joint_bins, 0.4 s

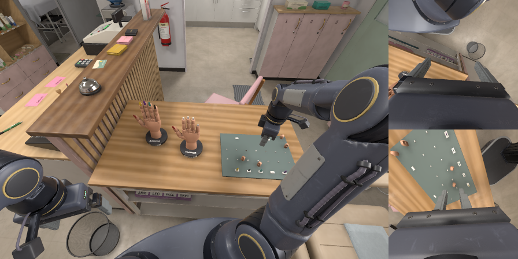R joints -14 12 -45 106 -10 56 -73, 363 -406 197, 0 1 -100, -74 67 0, 29. L joints -32 -22 -6 128 -20 84 31, 220 213 292, 0 0 -100, 0 100 0, 110. Torso joints 548. Camera 46 -22 738, 63 -18 -76, -27 -96 0

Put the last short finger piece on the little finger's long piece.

202 148 124 126 167 96 63 67 128 128 128 128 128 128 128 255 128
